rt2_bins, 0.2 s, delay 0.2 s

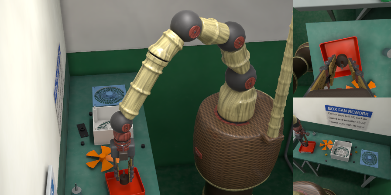R 585 76 84, 0 0 -100, 96 -27 0, 37. Base. Camera 962 1227 1344, -31 -75 -59, -92 38 0

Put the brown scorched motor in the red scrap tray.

0 128 128 116 128 128 128 199 128 128 128
